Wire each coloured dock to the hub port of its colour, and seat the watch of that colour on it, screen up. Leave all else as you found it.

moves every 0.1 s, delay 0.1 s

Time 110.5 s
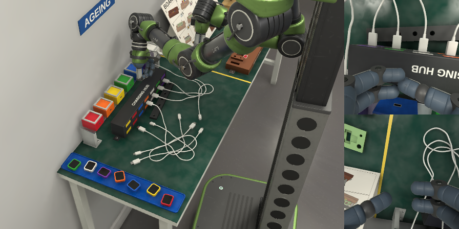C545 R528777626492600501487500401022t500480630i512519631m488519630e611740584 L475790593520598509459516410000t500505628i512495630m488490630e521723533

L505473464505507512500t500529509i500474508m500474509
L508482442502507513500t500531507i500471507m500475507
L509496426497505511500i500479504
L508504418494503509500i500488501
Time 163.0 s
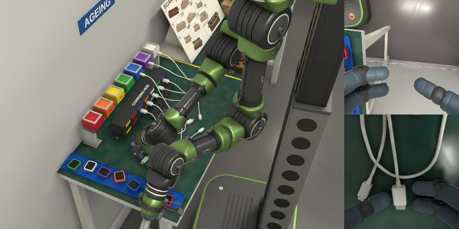C545 R476817506494600504579507439026t500478630i512521630m488521630e545724549 L485777417493600503458500409030t500524630i512477630m488477631e558744489

R503501504
Ri500500501m500500501
Rt500504500i500496501m500496501
Rt500505500
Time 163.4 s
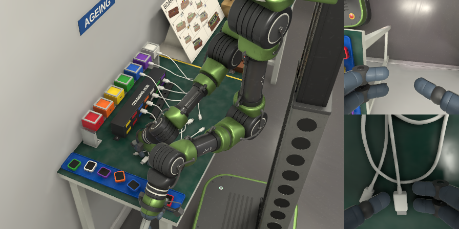C545 R476817506495600504579507439023t500479630i512520630m488520630e546724550 L485777417493600503458500409030t500524630i512477630m488477631e558743489

Rt500505500i500495501m500495501
Rt500505500i500495500m500495500
Rt500505500i500495500m500495500
Rt500505500i500495500m500495500
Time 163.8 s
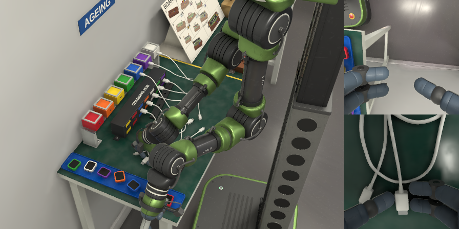C545 R476817506495600504579507439014t500484630i512516631m488516630e546724550 L485777417493600503458500409030t500524630i512477630m488477631e558744489

Rt500501500i500495500m500499500
Ri500495500
Rt500502499i500499499m500499499
Rt500504498i500499499m500497499
